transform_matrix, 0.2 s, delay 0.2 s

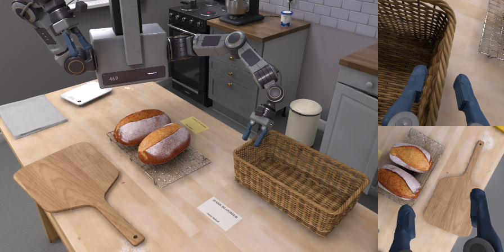R 355 -195 457, 31 34 -89, 88 -46 13, 72. L 529 318 124, 24 -56 -79, -92 -40 0, 36. Base. Camera 1376 -195 799, -80 27 -54, 32 95 -1
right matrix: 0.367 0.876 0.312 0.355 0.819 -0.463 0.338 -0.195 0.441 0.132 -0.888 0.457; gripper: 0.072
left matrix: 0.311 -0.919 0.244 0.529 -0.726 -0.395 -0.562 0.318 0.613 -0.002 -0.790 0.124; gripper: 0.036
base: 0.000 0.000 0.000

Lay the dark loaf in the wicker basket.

right matrix: 0.367 0.876 0.313 0.355 0.819 -0.464 0.338 -0.195 0.441 0.132 -0.888 0.457
left matrix: 0.306 -0.919 0.250 0.529 -0.724 -0.395 -0.566 0.319 0.618 -0.008 -0.786 0.115; gripper: 0.000
